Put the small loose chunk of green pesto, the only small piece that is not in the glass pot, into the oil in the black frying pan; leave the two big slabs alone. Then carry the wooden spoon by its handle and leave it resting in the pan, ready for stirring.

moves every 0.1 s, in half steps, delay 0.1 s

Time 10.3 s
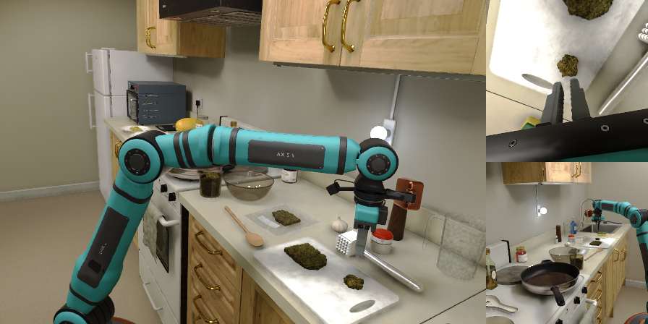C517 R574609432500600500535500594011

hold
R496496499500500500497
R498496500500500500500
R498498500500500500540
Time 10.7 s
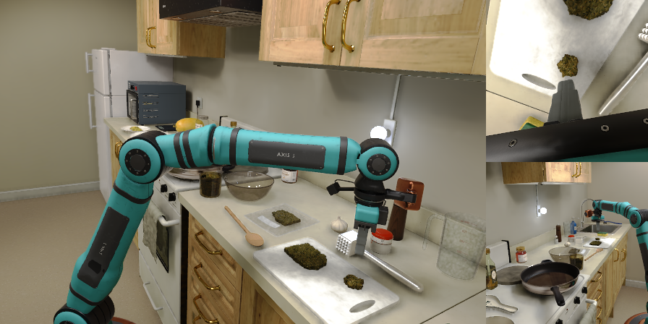C517 R574609432500600500535500594000

R498504502500504500540
R496514501500512500540
R496526501500522500533
R496534501500530498500
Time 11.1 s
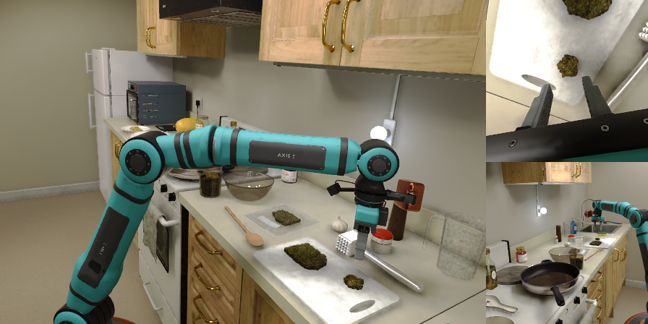C517 R574611433499600500539500592061

R495534503500528498500
R495532503500522500500
R497520504
R498510502
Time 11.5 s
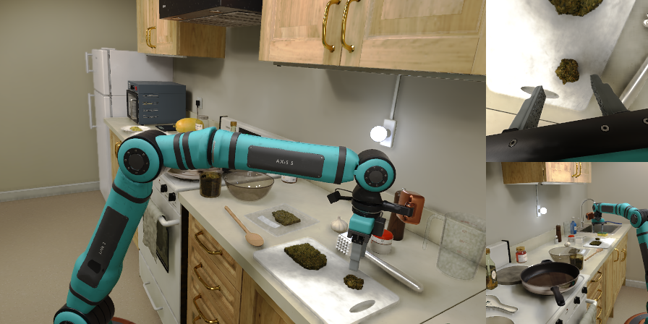C517 R574617433500600500553500585065

hold
hold
R498506500500500498497
R498518500500500500496
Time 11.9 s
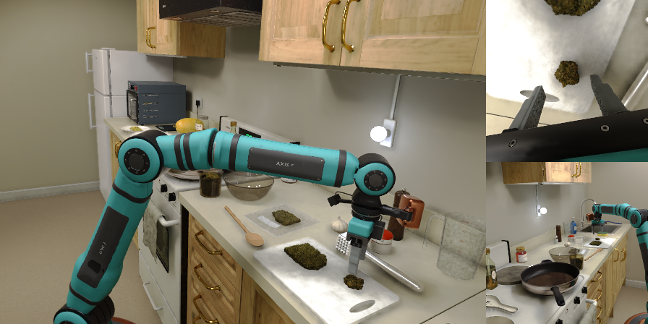C517 R574619433500600500554500584065

R498534498500500500497
R498544498
R498544498
R496536499500500498497
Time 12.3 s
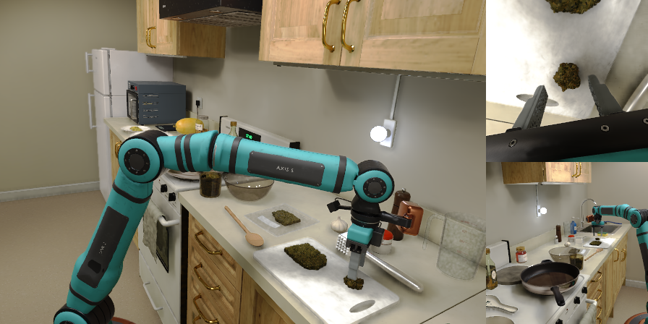C517 R574625433499600500554500584059

R496528499
R496520499500500500497
R498512500
R498504500500500500497
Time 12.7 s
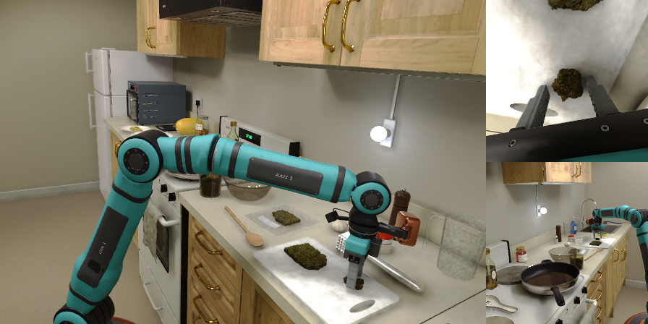C517 R574630433500600500554500584053

hold
R496496499500500500497
hold
R498498500500500500497
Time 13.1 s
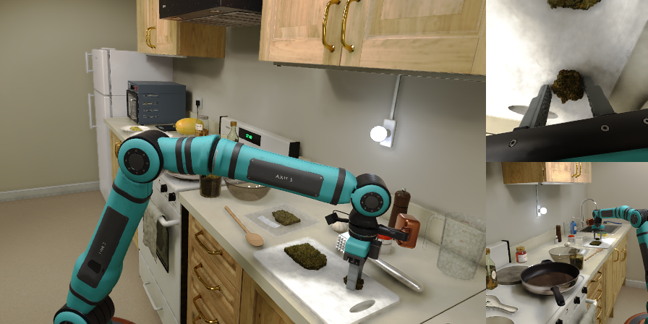C517 R574631433500600500554500584047

hold
R498496502500500498497
hold
R498496500500500500497
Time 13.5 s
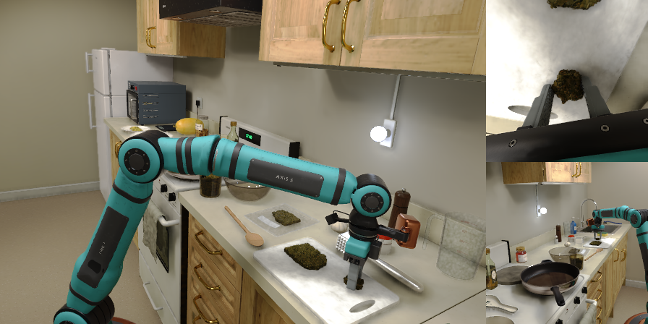C517 R574631433500600500554500584041

hold
hold
R496484501500500500496
R493470505500500500508
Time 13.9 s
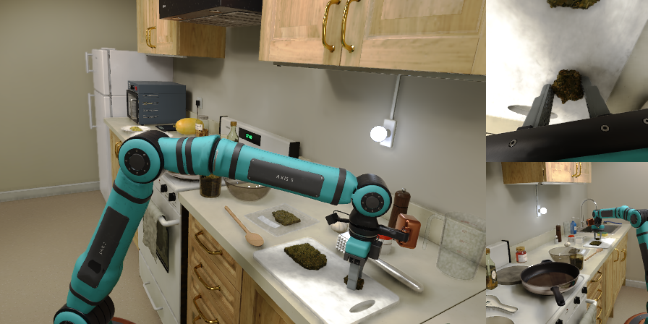C517 R574631433500600500554500584041

R493446509
R490428511
R490414513
R490414513
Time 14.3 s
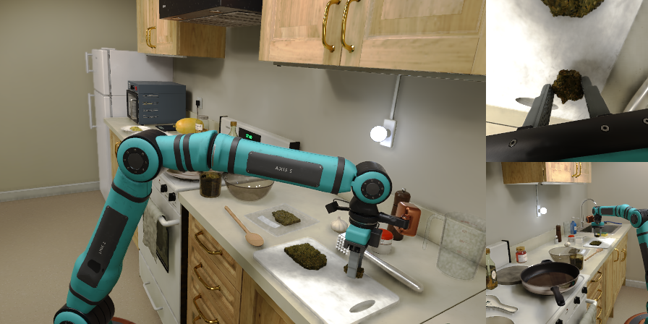C517 R573620434500600500554500584041

R492428511
R493448507
R495472503
R496486501
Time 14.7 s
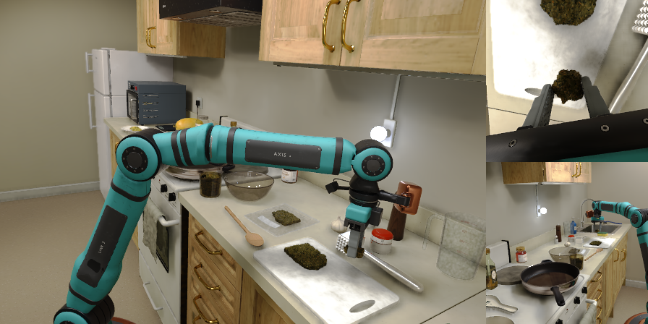C517 R572610436500600500554500584041

hold
hold
R490492513
R480486527500502500500
R462478551
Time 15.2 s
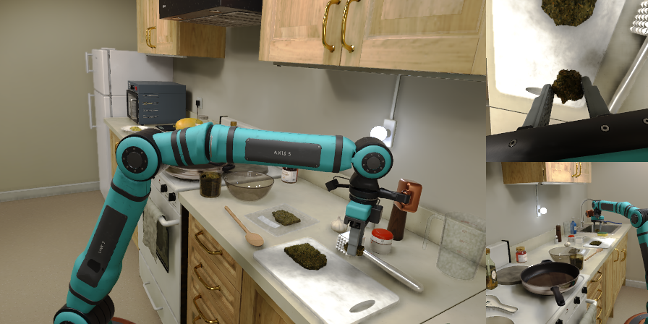C517 R571609437499600500554500584041

R447470571498504498500
R437464590500504498500
R429462603500506500500
R426466609502506500500
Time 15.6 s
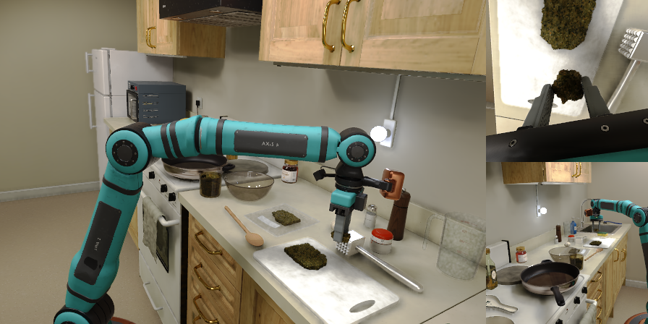C517 R563605450500600500556500583041

R423468612500508500500
R421472612500508500500
R421476612500508500500
R421480612502508500500
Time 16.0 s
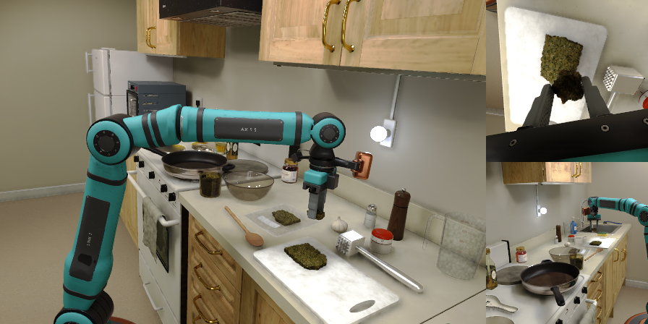C517 R550600469500600499559501580041

R421484614502508500500
R421488614502508500500
R421492614502508500500
R423494614502508500500
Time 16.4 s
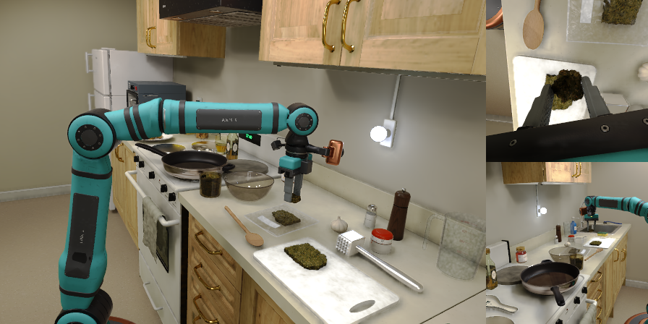C517 R536598489500600499563500577041

R421496614502508500500
R421496614500508500500
R421498614500508500500
R421498614502508500500
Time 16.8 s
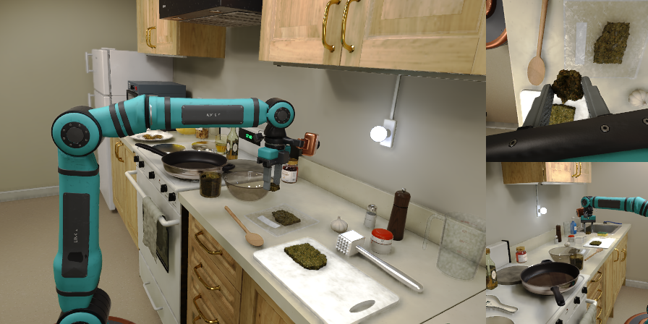C517 R523597509500600499567500574041

R421498614502508500500
R421496614502508500500
R421496616502508500500
R423496616502508500500
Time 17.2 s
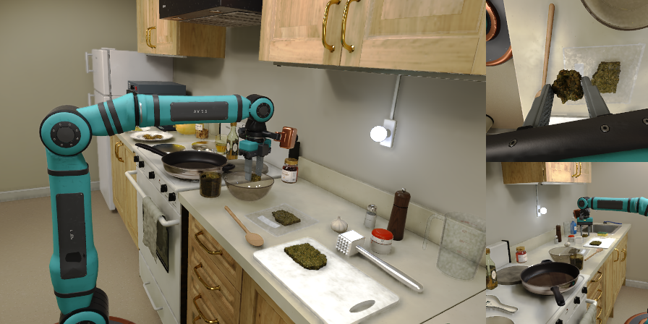C517 R509597529501600499571500571041

R423498616502508502500
R423498614502508502500
R423498614502508502500
R421498614502508500500
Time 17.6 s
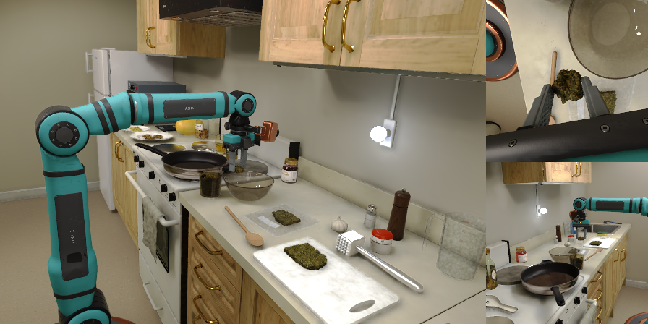C517 R496597549500600500574500567041

R421498614500508500500
R423498616500508500500
R423498616502508500500
R423498616502508502500
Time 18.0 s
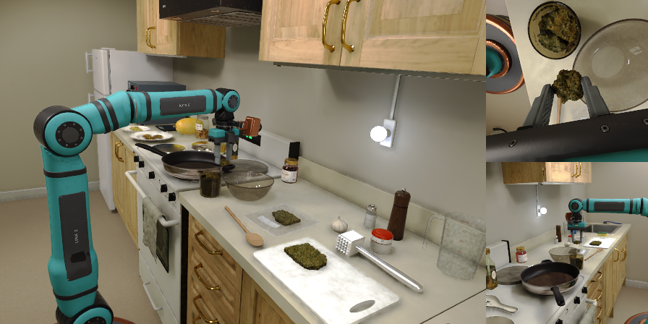C517 R482597569501600499577500563041

R423498614502508502500
R423498614502508502500
R425498615502508500500
R423498614502506500500
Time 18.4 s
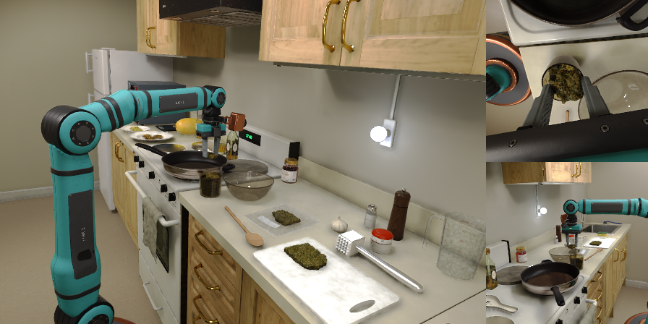C517 R469597589500600499580500559041

R423498614502506500500
R423502616
R425506615502504502500
R428522611
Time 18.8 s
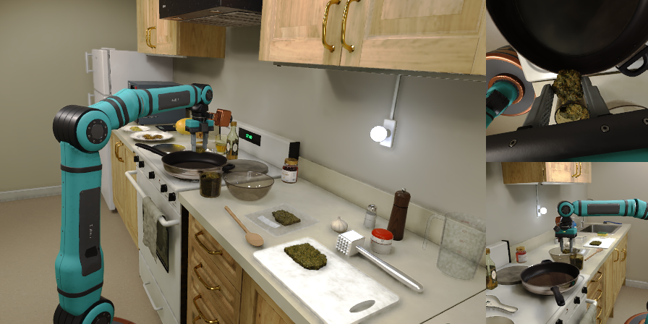C517 R455598609501600500582500557041

R430540605
R441570590
R451592574
R467604550
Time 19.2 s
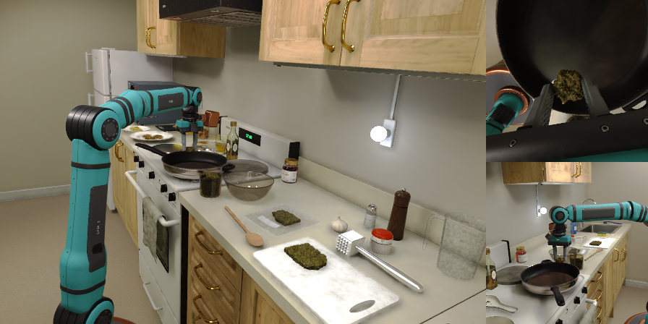C517 R443606627500600500583500556041

R479602531
R488582516
R493558509
R497532504
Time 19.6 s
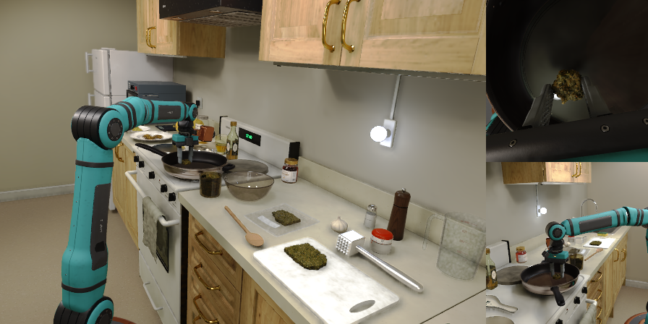C517 R439623633500600500583500556041

R500516500
R500508498
R501504496
R500502498
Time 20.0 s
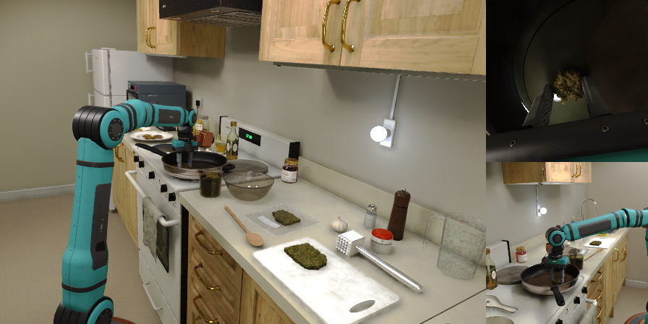C517 R439627634500600500583500556041

R500502498
R500502498
R501502496
R501502496
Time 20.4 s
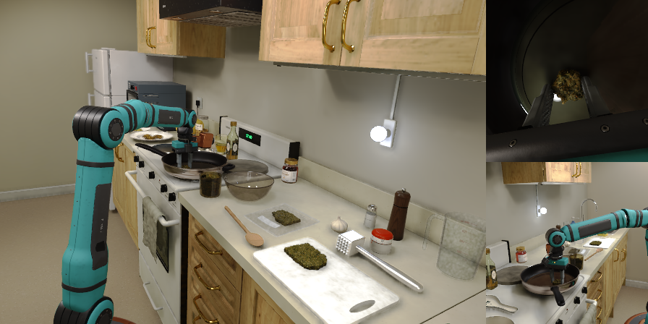C517 R439628634500600500583500556041

R501502496
hold
R500500498
hold
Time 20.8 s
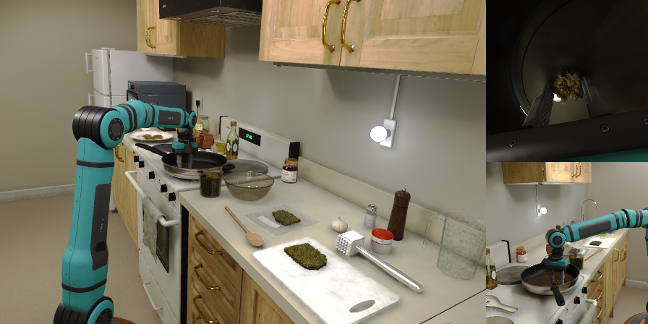C517 R439629634500600500583500556041

hold
R498498498500500500520
hold
hold
hold
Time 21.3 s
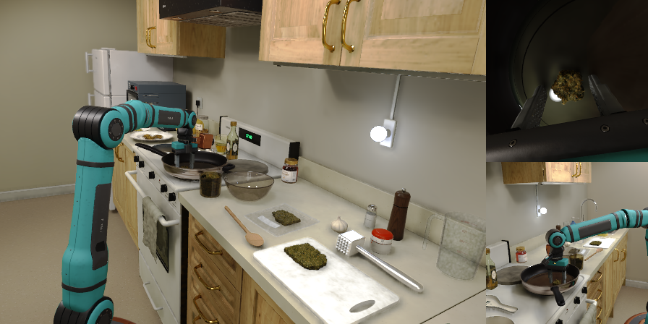C517 R439629634500600500583500556061

hold
hold
hold
hold
R503498494
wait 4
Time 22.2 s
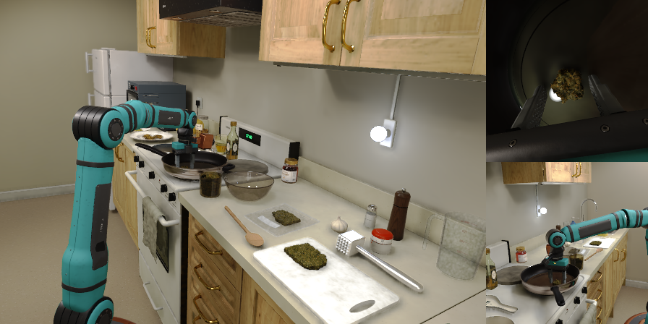C517 R439629633500600500583500556061

R500482498
R501464496
R501434496
R503412492
R511392479500502500500
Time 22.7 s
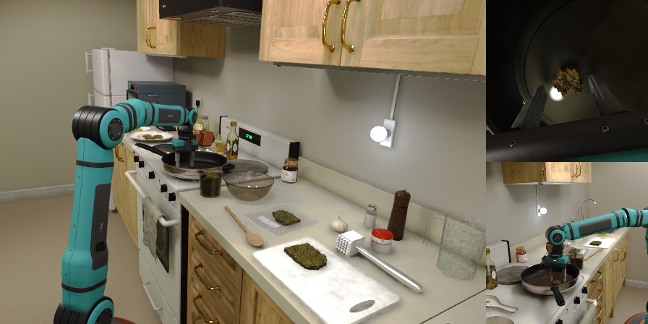C517 R439622633500600500583500556061

R520386460
R534400432500504500500
R545422410500506500500
R558454391500508500500
